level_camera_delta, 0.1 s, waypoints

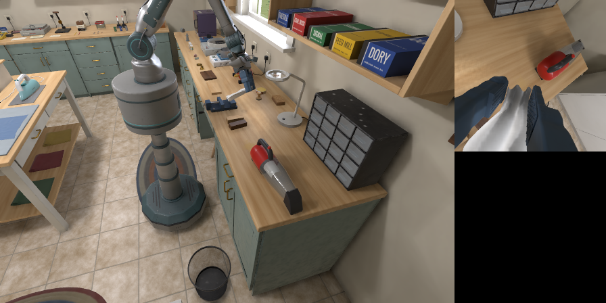R 110 533 1096, 30 82 -49, -49 -31 -82, 33. Camera 1708, 0 66 75, 100 0 0

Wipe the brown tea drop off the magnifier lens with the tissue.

R510430519485472486491
